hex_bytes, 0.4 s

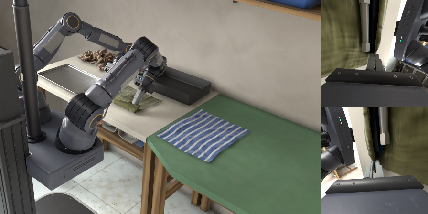R -60 879 1609, -41 76 -50, 49 65 59, 7. L -214 877 1736, -41 77 -50, -48 -64 -59, 2. Base. Camera 919, 3 49 87, 100 -7 0

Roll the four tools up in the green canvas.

80485E79C8897ED7EBEE580179E7A37797FA7FAFFF800800800
